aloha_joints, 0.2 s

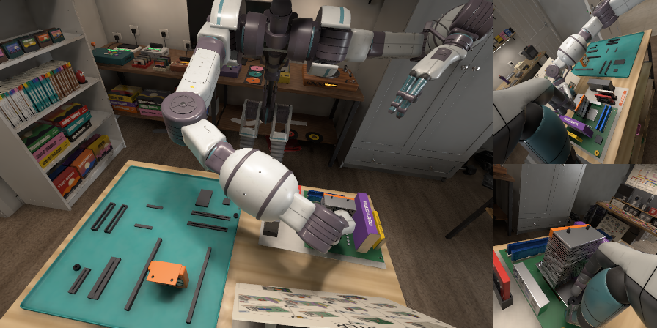R joints 99 4 -94 67 122 -69 -64, 627 244 59, -22 -4 -98, -49 87 8, 8, tips 21 38 154, 24 78 155, 9 54 93. L joints 121 119 -71 139 118 -74 -17, 331 430 385, 0 0 -100, -77 64 0, 119, tips 21 12 152, 34 -127 155, 9 -129 155. Torso joints 478. Base. Camera 1056 16 694, -74 -7 -67, -15 99 7
[2.107, 2.070, -1.236, 2.424, 2.068, -1.289, -0.295, 1.00, 0.021, 0.012, 0.152, 0.034, -0.127, 0.155, 0.009, -0.129, 0.155, 1.730, 0.075, -1.636, 1.161, 2.130, -1.207, -1.123, 0.07, 0.021, 0.038, 0.154, 0.024, 0.078, 0.155, 0.009, 0.054, 0.093, 0.478, 0.000, 0.000, 0.000]

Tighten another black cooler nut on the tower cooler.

[2.107, 2.070, -1.237, 2.424, 2.068, -1.288, -0.296, 1.00, 0.022, 0.012, 0.153, 0.034, -0.128, 0.155, 0.009, -0.129, 0.155, 1.733, 0.069, -1.639, 1.155, 2.128, -1.213, -1.121, 0.06, 0.021, 0.038, 0.154, 0.024, 0.078, 0.155, 0.009, 0.054, 0.092, 0.479, 0.000, 0.000, 0.000]
